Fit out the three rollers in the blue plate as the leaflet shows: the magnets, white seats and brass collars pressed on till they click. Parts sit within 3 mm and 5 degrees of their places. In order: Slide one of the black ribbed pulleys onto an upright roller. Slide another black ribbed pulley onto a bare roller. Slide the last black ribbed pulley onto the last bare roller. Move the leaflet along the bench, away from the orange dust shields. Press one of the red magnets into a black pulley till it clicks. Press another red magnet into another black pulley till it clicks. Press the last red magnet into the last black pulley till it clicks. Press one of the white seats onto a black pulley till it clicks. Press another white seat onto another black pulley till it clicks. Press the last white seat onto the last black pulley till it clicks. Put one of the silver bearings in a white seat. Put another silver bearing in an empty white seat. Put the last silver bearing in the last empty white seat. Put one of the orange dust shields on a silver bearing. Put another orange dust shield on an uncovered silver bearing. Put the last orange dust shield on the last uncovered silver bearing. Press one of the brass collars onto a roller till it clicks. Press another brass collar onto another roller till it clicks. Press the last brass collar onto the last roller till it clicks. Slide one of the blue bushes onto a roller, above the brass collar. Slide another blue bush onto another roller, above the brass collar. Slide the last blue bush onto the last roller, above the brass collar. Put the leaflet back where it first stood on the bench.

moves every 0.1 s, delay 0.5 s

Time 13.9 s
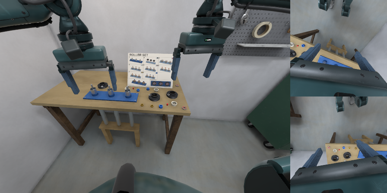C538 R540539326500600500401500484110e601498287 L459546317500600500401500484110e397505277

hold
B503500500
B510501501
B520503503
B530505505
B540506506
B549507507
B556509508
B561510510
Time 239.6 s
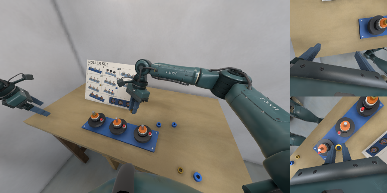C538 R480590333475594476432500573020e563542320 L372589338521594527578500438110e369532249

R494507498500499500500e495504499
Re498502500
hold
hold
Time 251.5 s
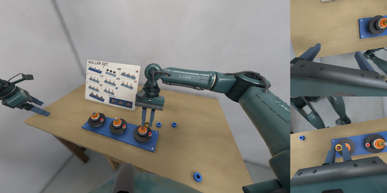C538 R500589316488591459404500527020e578544317 L372589338521594527578500438110e369532249

hold
hold
R501500499
R501501498
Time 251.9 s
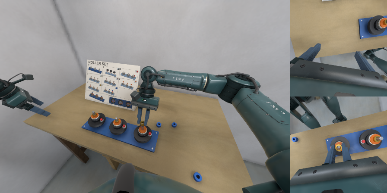C538 R498593318486591460405500531020e576546317 L372589338521594527578500438110e369532249

R501502498
R501503499
R500503500
R500504500
R500505500
R500506500
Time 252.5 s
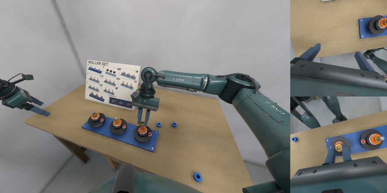C538 R498594318486591460405500531020e576546317 L372589338521594527578500438110e369532249

R500508499
R500508499
R500508499500500500500
R500508499
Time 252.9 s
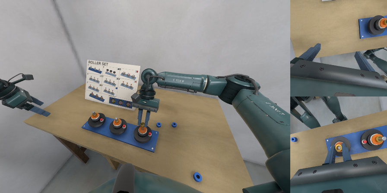C538 R498595318486591460405499531020e576547317 L372589338521594527578500438110e369532249

R500508499
R500507499
Re500499500
R500502499500500500510
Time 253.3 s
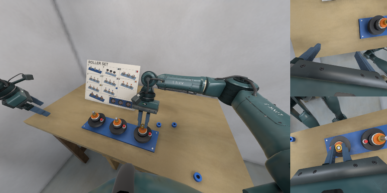C538 R498598318486591460405499531020e576548317 L372589338521594527578500438110e369532249

hold
hold
hold
hold
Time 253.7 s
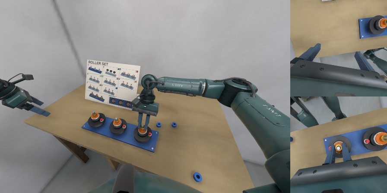C538 R498601318486591460405499531020e576549317 L372589338521594527578500438110e369532249

R500495499
R500491498
R499492497
R499496497
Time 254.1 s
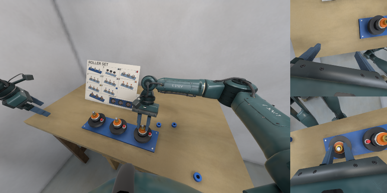C538 R498602317486591460405499531030e576549317 L372589338521594527578500438110e369532249

hold
hold
R500500500500500500485
hold
hold
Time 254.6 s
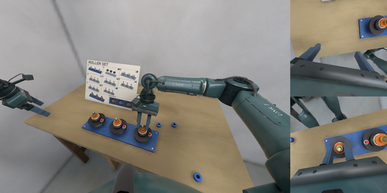C538 R498599317486591460405499531030e577548317 L372589338521594527578500438110e369532249

hold
hold
R500501500
R500503500
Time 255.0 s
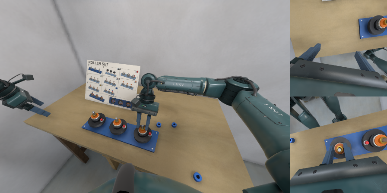C538 R498599316486591460405499531024e577548317 L372589338521594527578500438110e369532249

R500504500
R500504500
hold
hold
R500503499
